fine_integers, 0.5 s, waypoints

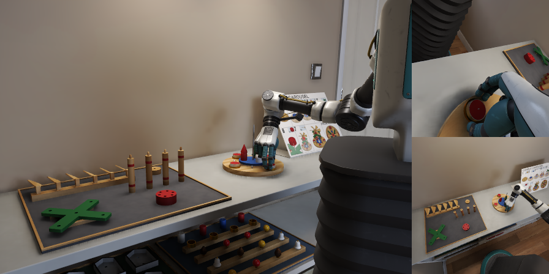R 382 -460 860, -2 -1 -100, 0 100 -1, 47, tips 15 16 125, 24 78 126, 6 77 125, -10 41 66, -22 40 59. Base. Camera 96 721 1205, 41 -89 -20, -91 -42 0
38182,-46049,85960,9,-31230,106,4687,1473,1577,12464,2384,7792,12583,623,7736,12509,-984,4056,6569,-2194,3984,5854,0,0,0

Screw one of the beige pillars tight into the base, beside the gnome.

39676,-44688,95364,-993,-31216,99,3311,1482,2295,12397,2386,7051,12563,622,7122,12511,-984,4056,6576,-2095,3886,5947,10,2,-5
